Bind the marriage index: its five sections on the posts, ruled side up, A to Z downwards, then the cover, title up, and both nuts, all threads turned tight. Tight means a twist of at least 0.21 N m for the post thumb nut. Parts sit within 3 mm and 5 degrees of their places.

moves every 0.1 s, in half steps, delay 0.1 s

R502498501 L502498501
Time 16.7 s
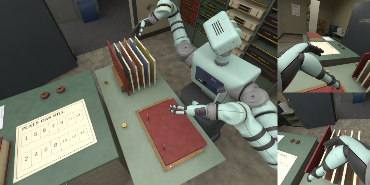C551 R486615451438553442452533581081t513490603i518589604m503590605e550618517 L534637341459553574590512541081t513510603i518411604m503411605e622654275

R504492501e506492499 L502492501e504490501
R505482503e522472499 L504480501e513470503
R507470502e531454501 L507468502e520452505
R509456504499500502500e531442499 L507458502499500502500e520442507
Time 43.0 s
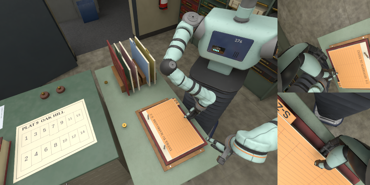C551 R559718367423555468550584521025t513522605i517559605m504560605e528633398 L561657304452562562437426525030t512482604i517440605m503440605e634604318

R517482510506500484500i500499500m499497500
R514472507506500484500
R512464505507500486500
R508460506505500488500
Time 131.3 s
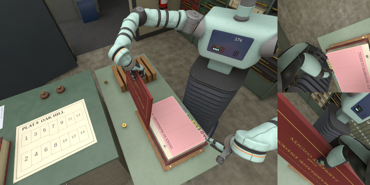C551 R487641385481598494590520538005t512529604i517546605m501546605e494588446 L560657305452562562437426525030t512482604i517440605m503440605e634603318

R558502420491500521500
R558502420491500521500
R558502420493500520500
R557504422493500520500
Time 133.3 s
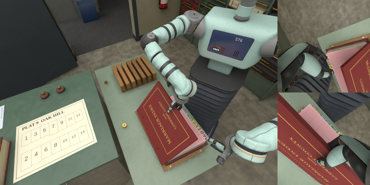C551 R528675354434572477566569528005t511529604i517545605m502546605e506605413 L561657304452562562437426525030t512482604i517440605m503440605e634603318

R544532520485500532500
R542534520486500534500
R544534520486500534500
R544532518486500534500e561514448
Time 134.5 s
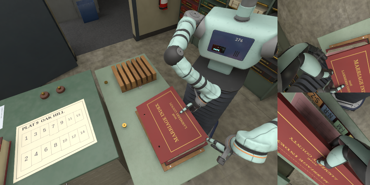C551 R545692361409522466521597509005t511529604i517546605m502546605e532611392 L561657304452562562437426525030t512482604i517440605m503440605e634604318

R503496505500498500500
R504494509498494500500
R507492511496492499500
R511492512496490499500
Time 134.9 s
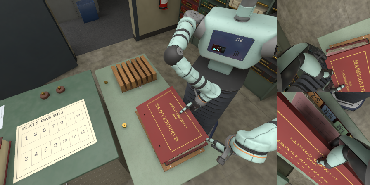C551 R545692361409522464521597509005t511529604i517546605m502546605e532610392 L561657304452562562437426525030t512482604i517440605m503440605e634604318

R513492511498492500500
R513492509
R512492505
R510492506
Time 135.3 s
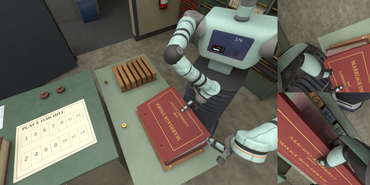C551 R547691363411522459521597508005t511529604i517546605m502546605e532610392 L561657304452562562437426525030t512482604i517440605m503440605e634604318

hold
hold
hold
R503494503498498500500
R505494505498496500500
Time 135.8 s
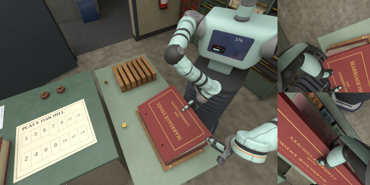C551 R548691363411522459521597508005t511529604i517546605m502546605e532609392 L561657304452562562437426525030t512482604i517440605m503440605e634604318

R510492508498496500500
R514490507498496500500
R512492507
R508494506
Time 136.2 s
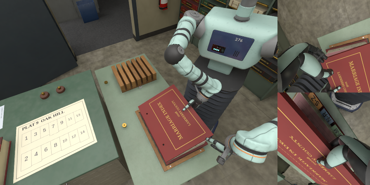C551 R550690364413522457521597508005t511529604i517546605m502546605e533609392 L561657304452562562437426525030t512482604i517440605m503440605e634604318

hold
hold
hold
R507498504499504504500
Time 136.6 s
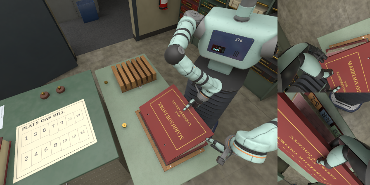C551 R550690364413523456521597508005t511529604i517546605m502547605e533609391 L561657304452562562437426525030t512482604i517440605m503440605e634604318

R509506504500508506500
R512516505498510509500
R514524507499510511500
R514530507498508509500
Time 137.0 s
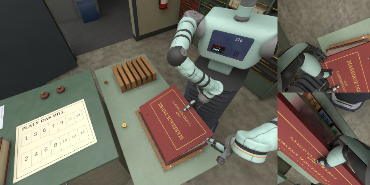C551 R551693364410519461518598507005t511529604i517546605m502547605e537612390 L561657304452562562437426525030t512482604i517440605m503440605e634604318

R514532507500506506500t503530485i499481490m503488494
R516526508503502497500t501511496i500493497m501496498
R519516512503500489500t500499500i500501500m499500500
R522508513506498482500t499498500m497501500
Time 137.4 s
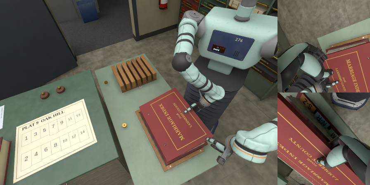C551 R553700365408517465516599507006t512529604i518547605m505547605e541619389 L561657304452562562437426525030t512482604i517440605m503440605e634604318

R526502514507496480500t499497500i499500499m499500499
R524498513507496478500t500496500i500500499m500500498
R519500512507498478500t500494500i500502499m500503498
R517500510509498477500t501494500i500505499m501506498
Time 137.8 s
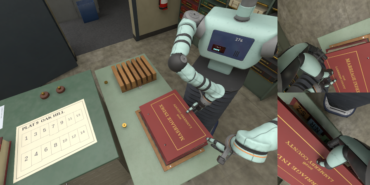C551 R558702367412532465530595512013t511527604i517552606m501552606e536620391 L561656305452562562437426525030t512482604i517440605m503440605e634604318

R517500510509498477500t501496501i500504499
R519500510507500480500i500502499m502502499
R521500511507500480500m502499499
R523496511508500482500i500498499m502498499
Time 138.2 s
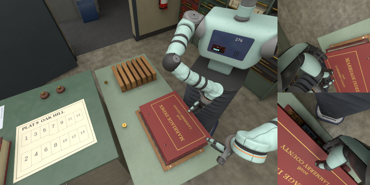C551 R562704369419549467545587519026t512521604i518560605m502560605e530623394 L561657304452562562437426525030t512482604i517440605m503440605e634604318

R524492513506500484500i500497499m502497499
R519482510506500484500t501501500i500497500m501497500
R513472509506500484500m500498501
R510464506506500484500
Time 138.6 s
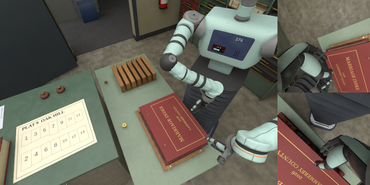C551 R567703371427561470556579523024t512521605i518558605m504558605e527624397 L561656305452562562437426525030t512482604i517440605m503440605e634604318

R507460504505500486500
R505466505504500491500m499500500
R503476503502500493500
R500486502
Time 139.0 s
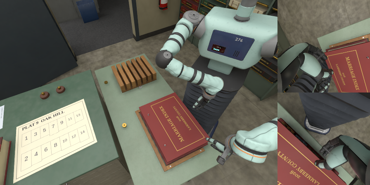C551 R569696372434569472564572527022t513522605i518557605m504557605e522621399 L561657304452562562437426525030t512482604i517440605m503440605e634604318

hold
hold
hold
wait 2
R497498505
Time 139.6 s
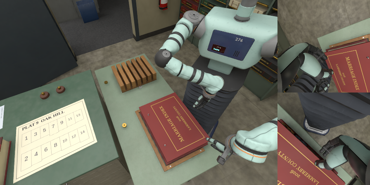C551 R569694372434570472565571527022t513522605i518557605m503557605e522620399 L561657304452562562437426525030t512482604i517440605m503440605e634604318

R496500507
hold
R499498502
hold
hold
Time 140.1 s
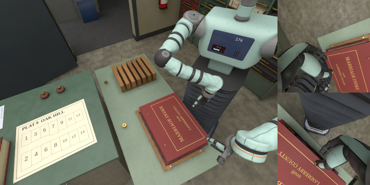C551 R569695372435570472565571527022t513522605i518557605m503557605e521620400 L561657304452562562437426525030t512482604i517440605m503440605e634604318

R496488501 L511496501
R492476500t500497500i500503500m500503500 L522496499
R487462497t500492500i500508500m500508500 L539496492
R480452495t500489500i500511500m500510500 L555498488
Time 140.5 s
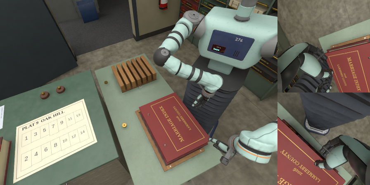C551 R567691372435570472565571527025t513521605i518558605m503558605e520618400 L564656304452562562437426525030t512482604i517440605m503440605e636603317

R480446493i500508500 L570498485
R480446493 L578496483
R484458496 L582496482
R489474499 L581498484
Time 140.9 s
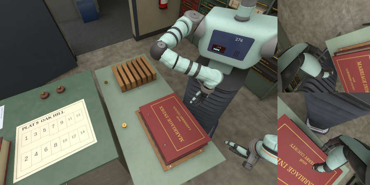C551 R563680370435570472565571527043t513511605i518567605m503567605e516610403 L580656300451562562438426525030t512482604i517440605m503440605e651602314

R494486501 L570496485
L559496488
L541498492
R499498502 L526498498
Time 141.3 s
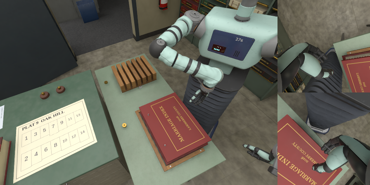C551 R562678369435570472565571527044t513511605i518567605m503567605e515608404 L595656296451562562438426525030t512482604i517440605m503440605e664601314

L513496501
hold
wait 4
L497496505
hold
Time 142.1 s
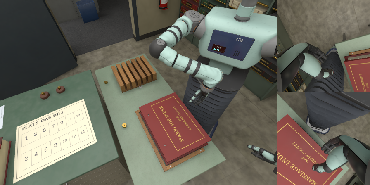C551 R562678369434570472565571527044t513511605i518567605m503567605e515608403 L597656295452562562437426525030t512482604i517440605m503440605e667601314

hold
L499498504
R501498504501500498500
R503500505505502495500
R505502511508502490500e495508505
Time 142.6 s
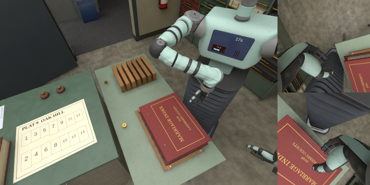C551 R562678369435571473565570527044t513511605i518567605m503567605e515608404 L597657296452562562437426525030t512482604i517440605m503440605e667601314

R508504517512502481500e485508514
R512504522516502473500e480516519
R516504523519504467500e477524524
R520502524519506458500e473530531
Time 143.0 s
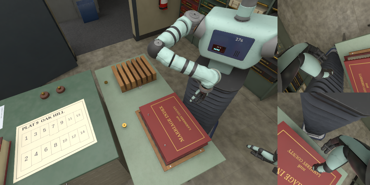C551 R564680373445581481575558532044t513511605i518567605m503567605e512611406 L597657296452562562437426525030t512482604i517440605m503440605e667601314

R524496523516508449500e469534541
R527490518516512440500e466538547
R525480510513518435500e469542551
R520468499507524430500e467544560
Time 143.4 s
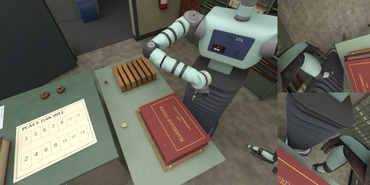C551 R571680377479598496592521532044t513511605i518567605m503567605e505617415 L597657296452562562437426525030t512482604i517440605m503440605e667601314

R509456485502530425500e469546567
R493448471498540424500e471542575
R469442458492552426500e473540583
R437440446487562431500e477538590 L501496504
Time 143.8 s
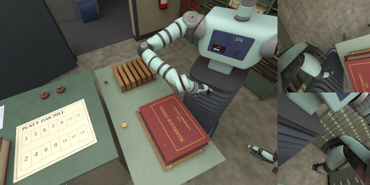C551 R575671374533594497594468510044t513511605i518567605m503567605e498626429 L597657296452562562437426525030t512482604i517440605m503440605e667601314

R403446440485572438500e482536593
R368454442487582446500e487530598
R331470451490590453500e493524598
R303488470495594462500e498514601
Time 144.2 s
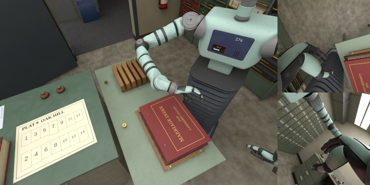C551 R555658359561569461563428471044t513511605i518567605m503567605e494633450 L597657296452562562437426525030t512482604i517440605m503440605e667601314

R283506498502596473500e504508598
R274524529509596479500e507502595
R272538561519594485500e510492590
R270546588527592491500e514488581
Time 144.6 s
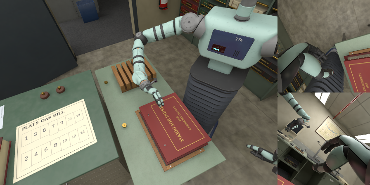C551 R507658356534559426512420442044t513511605i518567605m503567605e494633471 L597656296452562562437426525030t512482604i517440605m503440605e667601314

R256542614534594498500e515486570
R241532645544596503500
R255518666548590504500e514498538
R295506679547580499500e513504528
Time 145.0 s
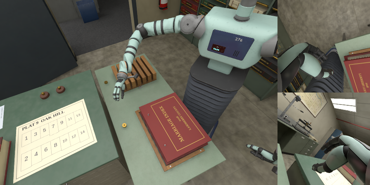C551 R451669381485577438463437431044t513511605i518567605m503567605e496628487 L597656296452562562437426525030t512482604i517440605m503440605e667601314

R344502687545566489500e512510522
R387502685538556480500e508508517
R427500671531546476500e508502515
R457500653524536473500e505500511
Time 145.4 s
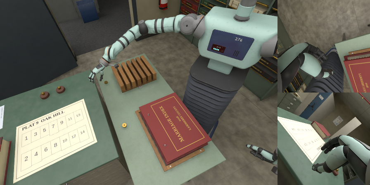C551 R413671422471593478426464443044t513511605i518567605m503567605e498627493 L597656296452562562437426525030t512482604i517440605m503440605e667601314

R479498633520528472500e506500509
R496498610515520476500e504498509
R505498587509514477500e501494506
R509496568506510482500e501496504
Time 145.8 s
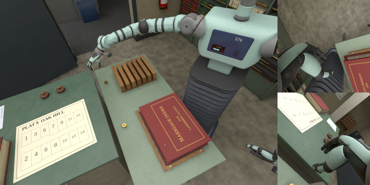C551 R408672452488599497411488456044t513511605i518567605m503567605e500627496 L597656296452562562437426525030t512482604i517440605m503440605e666601314

R512496549505506486500e501498504
R510496531504504491500
R506496515501502496500
hold
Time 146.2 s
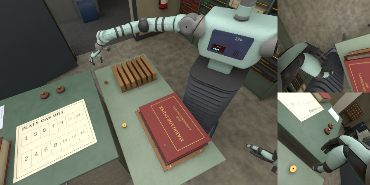C551 R409672464499600500408499461044t513511605i518567605m503567605e500626497 L597656296452562562437426525030t512482604i517440605m503440605e666601314

hold
hold
R504496499
R504500499 L502502501
R504512501e497522497 L502512501e497512497
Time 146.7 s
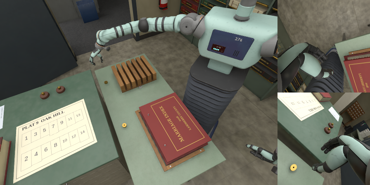C551 R409672464500600500408500461044t513511605i518567605m503567605e500626497 L597656296452562562437426525030t512482604i517440605m503440605e666601314

R502526501e497538497 L504528499e499526494
R502540500e497550497 L504542499e499538494
R502546500502500500500e497550495 L500548500e499542494
R502542500e497544497 L502544500e499540494
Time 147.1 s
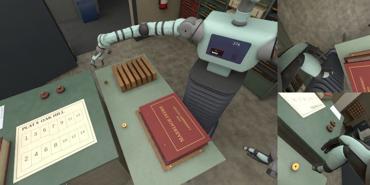C551 R410680464500600500408500461044t513511605i518567605m503567605e500633497 L597665296452562562437426525030t512482604i517440605m503440605e666606313

R504536499e498542500 L504538499502500500500e499538494
R504534501e498542500 L504538501e499540494
R502532501e498540500 L502534501e500536494
R502534501e498540500 L502534501e502536493
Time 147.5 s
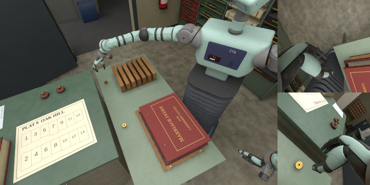C551 R409690464500600501408501461044t513511605i518567605m503567605e500643497 L597675296452562562437426524030t512482604i517440605m503440605e667615312

R504534501e498542500 L502536501e502540493
R504524501498500500500e499536502 L504526501e504532493
R502510501e499524502 L504510501499500502500e505518497
hold
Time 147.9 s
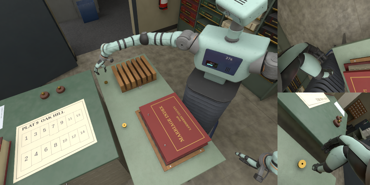C551 R409697464500600500408500461044t513511605i518567605m503567605e500651498 L596682296452562562437426524030t512482604i517440605m503440605e668623311

R504494501
hold
L502500501
hold
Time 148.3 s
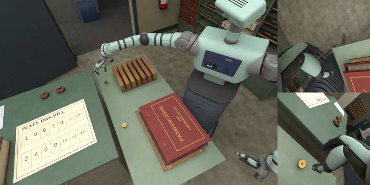C551 R410697464500600500408500461044t513511605i518567605m503567605e500652498 L597681296451562562438426525030t512482604i517440605m503440605e668623311

R504502499
R504508499
R504518499
R504528499 L504498501
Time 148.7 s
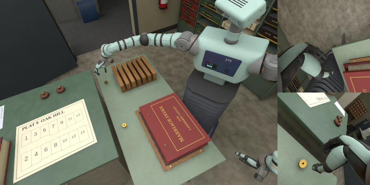C551 R410699464500600500408500461044t513511605i518567605m503567605e500653498 L596681296451562562438426525030t512482604i517440605m503440605e668623310

R504534499
R504536499
R504530499
R504520501
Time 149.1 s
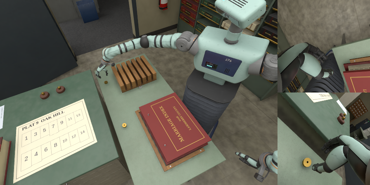C551 R410707464500600500408500461044t513511605i518567605m503567605e500657497 L597681296451562562438426525030t512482604i517440605m503440605e668623310

R502510501
hold
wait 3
R504496499
R506494499
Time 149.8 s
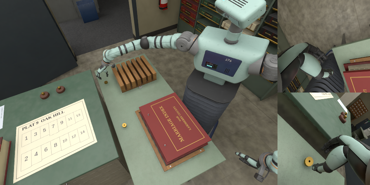C551 R410709464500600500408500461044t513511605i518567605m503567605e500659496 L597681296451562562438426525030t512482604i517440605m503440605e668623310

R506494499
R504496499
hold
hold
R502502501
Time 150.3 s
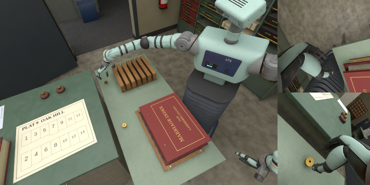C551 R410709463500600500408500461044t513511605i518567605m503567605e500659496 L597681296451562562438426525030t512482604i517440605m503440605e668623310

R502512501
R504524499
R504532499
R502538500
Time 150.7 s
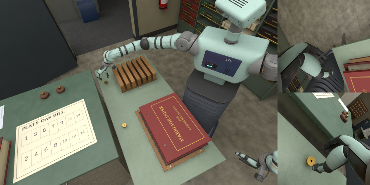C551 R410713463500600500408500461044t513511605i518567605m503567605e501661495 L597681296451562562438426525030t512482604i517440605m503440605e668623310

R504540499
R504532501
R502524501
R502514501
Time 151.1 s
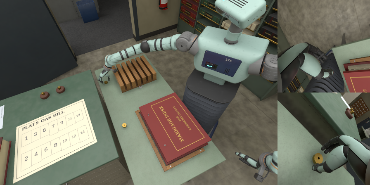C551 R410722463500600500408500461044t513511605i518567605m503567605e501666493 L597682296451562562438426525030t512482604i517440605m503440605e668623310

R504508501
hold
R502498500
hold
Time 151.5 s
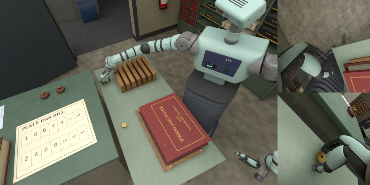C551 R410725463500600500408500461044t513511605i518567605m503567605e501667492 L597681296451562562438426525030t512482604i517440605m503440605e668623310

hold
Rt500504500i500497500m500497500
Rt500506500i500495500m500495500
Rt500506500m500495500
Rt500505500i500496500m500495500
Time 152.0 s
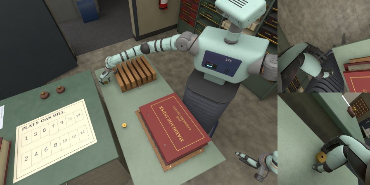C551 R410725463500600500408500461039t513513605i518565605m503565605e501667491 L597681296451562562438426525030t512482604i517440605m503440605e668623310

Rt500505500i500496500m500495500
Rt500505500i500496500m500495500
Rt500505500i500496500m500495500
Rt500505500i500496500m500495500
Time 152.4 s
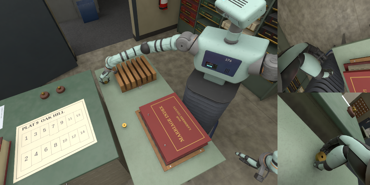C551 R410725463500600500408500461028t513519605i518560605m503559605e501667491 L597681296451562562438426525030t512482604i517440605m503440605e668623310

Rt500501499i500496500m500499499
Ri500496500m500500499
Rt500506499i500499500m500497499
Rt500513497i500496499m500495499
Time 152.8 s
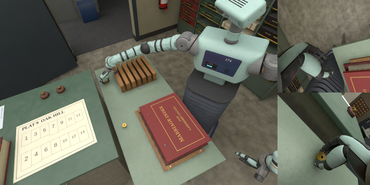C551 R410725463500600500408500461025t513520605i518557605m503557605e501667491 L597682296451562562438426525030t512482604i517440605m503440605e668623310

R502494501t501515497i500495498
R502490501t501513497i500494498m501495499
R502482500m501494498
R504468499500498500500t500511497
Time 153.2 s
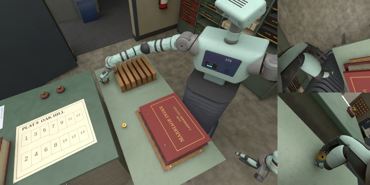C551 R410724463500600500408500461022t513523604i518557605m503557606e501667492 L597682296451562562438426525030t512482604i517440605m503440605e668623310

R504454501500496500500
R506436499500492500500t500512497i499493499m500493498
R507424496500490500500t500514496i499492498
R516424488500486500500t501515495i499491497m500492497
